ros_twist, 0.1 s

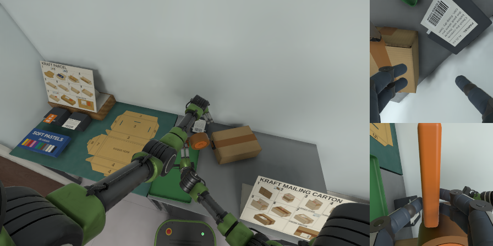R 532 39 187, 98 17 -3, 5 -11 99, 16, tips 0 -17 145, 12 16 146, -12 14 145. L 733 -106 216, 12 -40 -91, 96 28 0, 72, tips 0 45 146, 12 -44 147, -12 -43 146. Base. Camera 109 4 993, 59 3 -81, 6 -100 0

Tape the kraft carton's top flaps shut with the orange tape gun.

right_twist: {linear: {x: 0.000, y: 0.000, z: 0.000}, angular: {x: -0.02, y: -0.01, z: -0.03}}
right_gripper: {position: 0.001}
right_thumb: {thumb_x: 0.000, thumb_y: 0.000, thumb_z: 0.000}
right_index: {index_x: 0.000, index_y: 0.000, index_z: 0.000}
right_middle: {middle_x: 0.000, middle_y: 0.000, middle_z: 0.000}
left_twist: {linear: {x: 0.000, y: 0.000, z: 0.000}, angular: {x: 0.00, y: 0.00, z: 0.00}}
left_gripper: {position: 0.072}
left_thumb: {thumb_x: 0.000, thumb_y: 0.000, thumb_z: 0.000}
left_index: {index_x: 0.000, index_y: 0.000, index_z: 0.000}
left_middle: {middle_x: 0.000, middle_y: 0.000, middle_z: 0.000}
cmd_vel: {linear: {x: 0.000, y: 0.000}, angular: {z: 0.00}}
